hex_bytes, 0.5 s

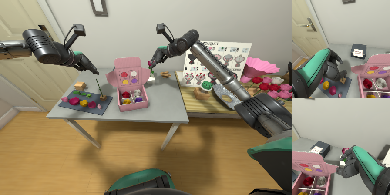R 42 277 495, -51 86 4, 2 -3 100, 14, tips 15 27 125, 15 67 125, 7 44 75, -10 40 66, -21 39 60. L -240 276 416, 38 88 28, 55 3 -83, 14, tips 15 -26 124, 15 -67 125, 6 -43 73, -10 -40 65, -21 -39 58. Base. Camera 489, 3 75 66, 100 -3 0

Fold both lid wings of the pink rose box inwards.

800800800800800800DAB80080080080080080080080080080080080080080080090B8178DA7888608B6DA88027E37FD8088197FF8018027FC8017FA8057F9801803800800800
